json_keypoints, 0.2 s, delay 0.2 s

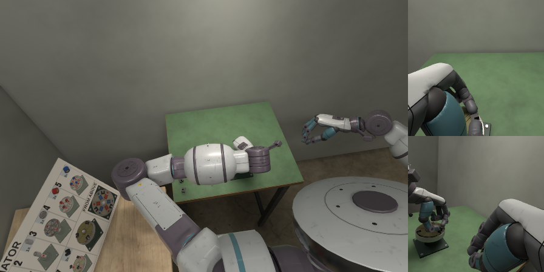R 564 -222 185, -8 50 -86, 75 60 28, 0, tips 20 51 152, 30 65 155, 5 64 154. L 588 15 90, 17 -32 -93, -86 -52 2, 5, tips 24 -38 134, 27 -72 136, 9 -55 85. Base. Camera 45 285 1029, 58 -8 -81, -13 -99 0
{"right": {"points": [574.2, -282.5, 288.6, 557.0, -228.5, 182.4, 571.9, -216.5, 188.0], "thumb": [20.4, 51.1, 152.3], "index": [30.1, 65.4, 154.5], "middle": [5.5, 63.7, 154.3]}, "left": {"points": [567.9, 53.2, 202.2, 577.3, 8.7, 90.5, 598.3, 21.4, 89.9], "thumb": [24.4, -38.5, 133.6], "index": [26.8, -72.1, 135.8], "middle": [9.1, -54.9, 84.7]}, "base": [0.0, 0.0, 0.000]}

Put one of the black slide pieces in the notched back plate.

{"right": {"points": [574.3, -282.4, 288.4, 557.1, -228.4, 182.1, 572.1, -216.3, 187.7], "thumb": [21.3, 53.0, 152.0], "index": [29.9, 63.1, 154.6], "middle": [6.0, 62.8, 153.7]}, "left": {"points": [568.0, 54.2, 193.1, 579.4, 10.9, 81.3, 596.5, 21.2, 80.9], "thumb": [25.1, -42.4, 131.7], "index": [26.9, -69.1, 134.5], "middle": [8.6, -54.9, 84.4]}, "base": [0.0, 0.1, 0.000]}
